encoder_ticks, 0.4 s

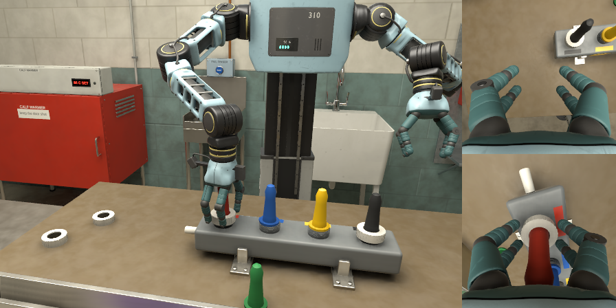R joints 63 31 -85 67 -108 72 59, 539 -202 106, 0 0 -100, -93 37 0, 56, tips 19 -36 131, 19 36 131, -19 36 131, -19 -36 131. L joints 17 53 -25 123 -137 85 -63, 481 260 251, 42 -4 -90, -22 -97 -6, 60, tips 19 38 131, 19 -38 131, -19 -38 131, -19 38 131. Torso joints 913. Base. Camera 1263 -133 493, -95 -7 -32, -7 100 0
2761,2406,1077,2808,820,2865,2722,56,19,-36,131,19,36,131,-19,36,131,-19,-36,131,2247,2652,1768,3445,494,3017,1330,60,19,38,131,19,-38,131,-19,-38,131,-19,38,131,913,0,0,2048

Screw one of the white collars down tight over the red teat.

2785,2408,1033,2812,843,2847,2092,56,19,-36,131,19,36,131,-19,37,131,-19,-36,131,2247,2652,1768,3445,494,3017,1329,60,19,38,131,19,-39,131,-19,-39,131,-19,39,131,913,0,0,2048
